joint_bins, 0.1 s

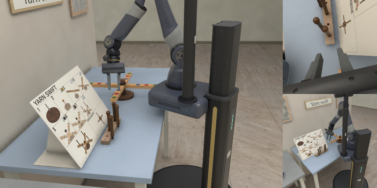R joints -34 29 111 35 48 62, 291 266 169, -25 34 -91, 80 60 0, 35. Torso joints 578. Base. Camera -588 1196 670, 56 -73 -39, -80 -59 -4

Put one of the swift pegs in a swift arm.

122 136 127 136 123 120 80 128 128 128 128
